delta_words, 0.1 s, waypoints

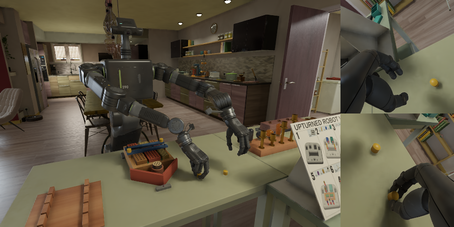R 114 446 677, 0 100 -1, 80 0 -60, 10, tips 15 35 124, 24 62 125, 6 58 125, -10 43 56, -22 41 51. L 279 361 723, 0 100 0, -54 0 84, 35, tips 15 -22 124, 24 -72 125, 6 -72 125, -10 -40 66, -21 -39 60. Base. Camera 462, 0 26 97, 100 1 0

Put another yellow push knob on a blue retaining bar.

R left 4 up 12 away 1 close 10t501510497i499494498m500496498r500500500l501498501 L left 1 up 1 open 1t500500500i500500500r500500499l500500500 B500500500
